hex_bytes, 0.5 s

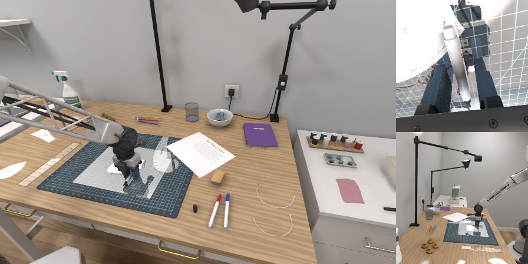R -301 606 615, 0 100 0, 96 0 -27, 32. Camera 624, -2 55 84, 100 3 0

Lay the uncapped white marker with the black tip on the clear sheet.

7FF80170A8008008009D4
